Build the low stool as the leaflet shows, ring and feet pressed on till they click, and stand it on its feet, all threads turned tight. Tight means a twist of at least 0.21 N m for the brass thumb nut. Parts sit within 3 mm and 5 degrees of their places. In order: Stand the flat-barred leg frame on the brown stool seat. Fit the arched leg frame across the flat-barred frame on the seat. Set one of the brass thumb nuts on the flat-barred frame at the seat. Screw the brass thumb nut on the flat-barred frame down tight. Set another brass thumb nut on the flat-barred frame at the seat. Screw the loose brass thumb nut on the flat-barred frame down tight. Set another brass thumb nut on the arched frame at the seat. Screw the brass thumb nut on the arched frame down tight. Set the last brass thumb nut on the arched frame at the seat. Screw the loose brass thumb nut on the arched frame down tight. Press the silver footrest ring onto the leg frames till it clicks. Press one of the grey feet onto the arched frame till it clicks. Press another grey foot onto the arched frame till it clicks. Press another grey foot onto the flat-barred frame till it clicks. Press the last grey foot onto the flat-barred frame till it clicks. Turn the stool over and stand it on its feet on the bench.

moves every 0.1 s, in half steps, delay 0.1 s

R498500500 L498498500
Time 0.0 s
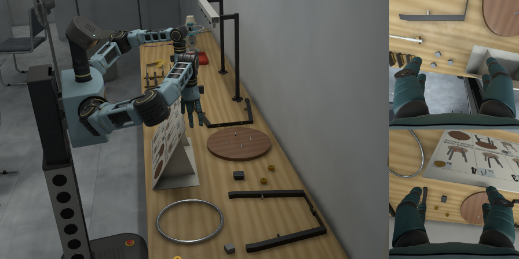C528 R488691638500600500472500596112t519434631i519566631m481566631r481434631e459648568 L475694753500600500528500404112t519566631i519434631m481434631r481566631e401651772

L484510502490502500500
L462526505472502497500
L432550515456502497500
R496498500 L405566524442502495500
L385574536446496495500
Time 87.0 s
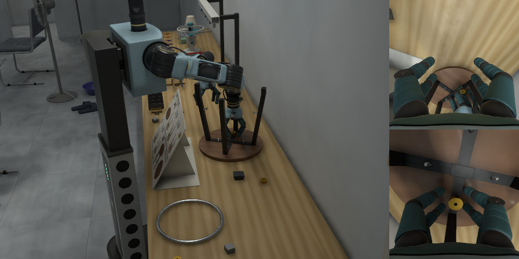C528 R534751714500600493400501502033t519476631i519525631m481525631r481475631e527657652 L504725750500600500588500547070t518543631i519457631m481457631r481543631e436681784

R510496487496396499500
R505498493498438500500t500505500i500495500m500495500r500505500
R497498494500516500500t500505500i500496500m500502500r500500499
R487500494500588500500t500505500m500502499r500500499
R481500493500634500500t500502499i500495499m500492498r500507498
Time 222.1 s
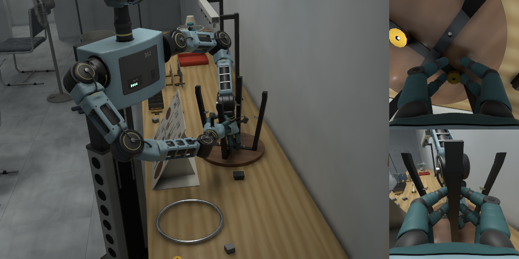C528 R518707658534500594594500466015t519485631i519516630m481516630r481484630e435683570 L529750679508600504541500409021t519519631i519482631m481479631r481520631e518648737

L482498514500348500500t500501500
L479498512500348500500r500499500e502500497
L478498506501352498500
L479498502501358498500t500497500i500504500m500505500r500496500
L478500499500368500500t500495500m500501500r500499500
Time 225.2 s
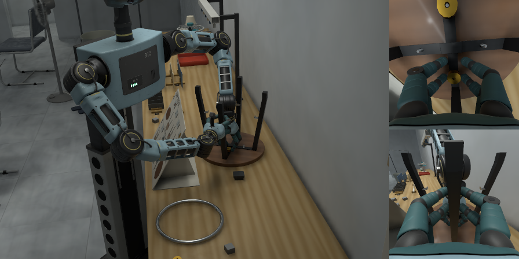C528 R518707658534500594594500466015t519485631i519516630m481516630r481484630e435683570 L526750682503600508595500468023t519520631i519481631m481479631r481521631e518648737

L475498494500342500500t500497500i500502500m500501500
L480498493502378501500t500497499i500506498m500506498r500493498
L492500497502466501500t500495497i500511495m500513495r500486495
L506500502500558500500t500490495i500517492m500519492r500480492
L514500505500620500500i500515493m500519492r500480492
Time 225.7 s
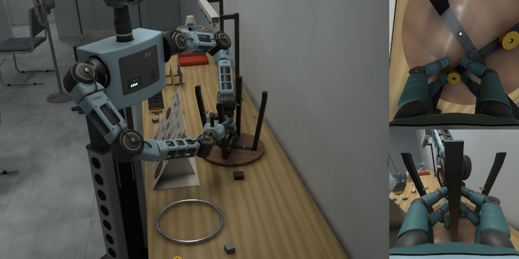C528 R518707658534500594594500466015t519485631i519516630m481516630r481484630e435683570 L523750681495600508585500553015t519516631i519484631m481480631r481519631e518649737

L518498503500646500500i500509496
L518498499500654500500t500499500i500502500m500516494r500483494
L519498494500654500500t500505502i500492503m500506498r500493498
L517498490500656500500t500507503i500490504m500503499r500496499
L515498486500656500500r500496499
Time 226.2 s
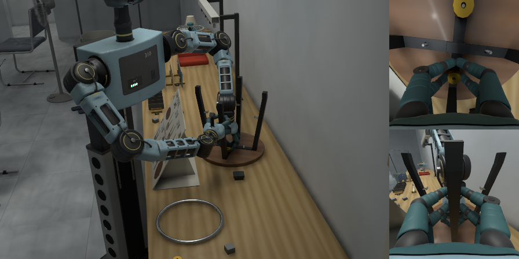C528 R518707658534500594594500466015t519485631i519516630m481516630r481484630e435683570 L526750682503600508594500465000t519510628i519495626m481481631r481518631e518648737

L512498481500658500500t500505502i500492503m500502500r500498500
L506498485500622497500t500504501i500493502m500501500r500499500
L499498494500534497500t500504501i500493502m500500501r500501500
L492498507498444499500
L488498513500380500500
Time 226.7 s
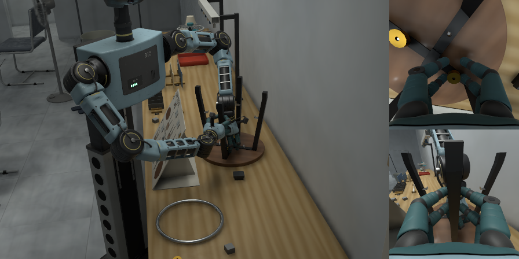C528 R518707658534500594594500466015t519485631i519516630m481516630r481484630e435683570 L529750679508600503533500405019t519518631i519483631m481480631r481520631e518648737

L484498515500354500500i500499500r500499500e502500497
L480500513500346500500m500501499
L480498510500348500500
L478498506502354501500
L477498500502364501500t500499500i500501500m500502500r500498500
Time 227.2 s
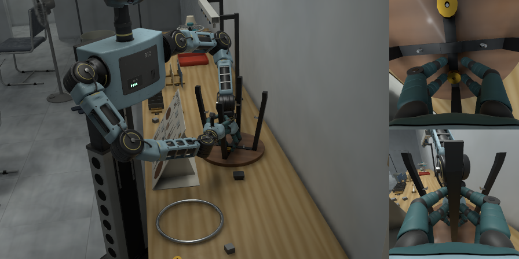C528 R518707658534500594594500466015t519485631i519516630m481516630r481484630e435683570 L526750682503600508595500468023t519520631i519480631m481480631r481521631e518648737

L479498494502376501500t500495499i500507498m500508498r500492498
L482500494500396500500t500491497i500514495m500515495r500485495
L489500494500432500500t500488495i500519492m500521491r500479491
Li500515494m500520492
L496498499t500495498i500508496
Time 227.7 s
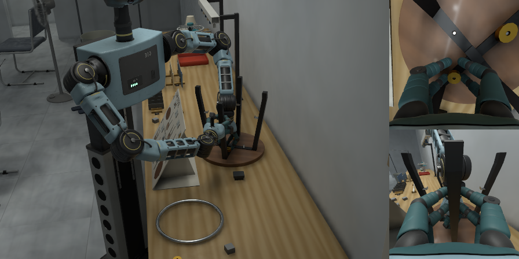C528 R518707658534500594594500466015t519485631i519516630m481516630r481484630e435683570 L523750682496600508589500546004t519511629i519492627m481482631r481519631e518649737

Lt500499500i500502500m500517494r500483494
Lt500505503i500492504m500507498r500493498
L497498500501502498500t500507503i500489504m500504499r500496499
L503498502501538498500t500505502i500492503m500506498r500494498
L509500504501586498500t500498498i500503498m500514495r500486495
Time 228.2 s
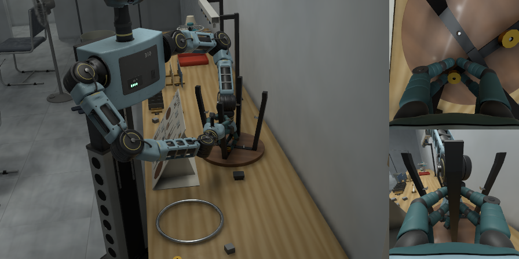C528 R518707658534500594594500466015t519485631i519516630m481516630r481484630e435683570 L523750681495600508586500550005t519512629i519491628m481481631r481519631e518649737

L515500504501628498500t500492496i500512495m500520492r500480492
L519500502501648498500
L520498497501656498500
L519498492501656498500t500499500i500502499m500517493r500483493
L517498488501654498500t500505503i500492503m500507498r500493498
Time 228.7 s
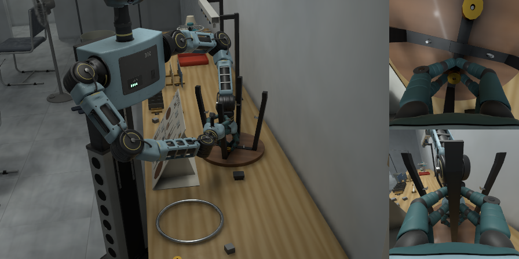C528 R518707658534500594594500466015t519485631i519516630m481516630r481484630e435683570 L526750682503600509597500476000t519509627i519496626m481482631r481519631e518649737

L514498485500646500500t500507503i500489504m500504499r500496499
L509498484500632500500t500507503m500503499r500497499
L506498485500612500500t500506502i500491503m500502500r500498500
L500498493501542498500t500505501i500493502m500499500r500499500
L495498504501460498500r500501500
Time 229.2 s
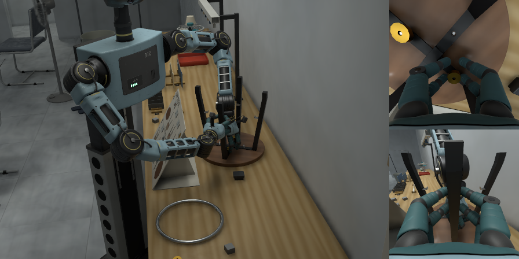C528 R518707658534500594594500466015t519485631i519516630m481516630r481484630e435683570 L529750679509600503535500406014t519516631i519486630m481480631r481520631e518648737

L489500512500392500500r500500499e504502495
L485500516500358500500m500501500
L482498514500348500500i500499500r500499500
L479498512501346498500
L477498508501346498500i500499500
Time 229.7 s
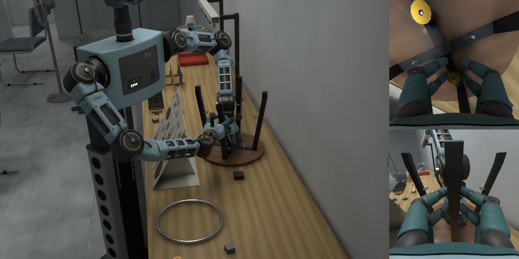C528 R518707658534500594594500466015t519485631i519516630m481516630r481484630e435683570 L528750681506600507580500440022t519520631i519481631m481479631r481521631e519648737

L476500502500344500500t500497500i500503500m500505500r500496500
L475500496500342500500i500502500m500504500r500497500
L476498492500348500500t500497499i500505499m500507498r500494498
L486498495502420501500t500494497i500510496m500513495r500487495
L499498502502514501500t500490496i500517493m500519492r500481492
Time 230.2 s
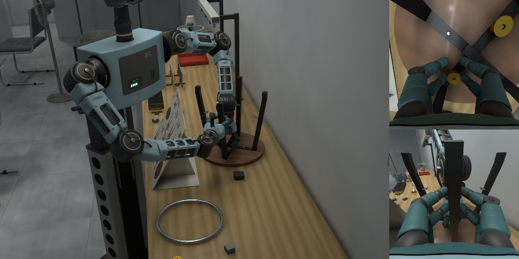C528 R518707658534500594594500466015t519485631i519516630m481516630r481484630e435683570 L524750682497600509595500532019t519517631i519482631m481480632r481520632e518649737

L512498504500596500500m500520492r500480492
L516498505500638500500m500519492
L519498502500652500500i500504498
L520498497500654500500t500503501i500497502m500512496r500488496
L519498492498654499500t500508503i500489504m500504499r500496499
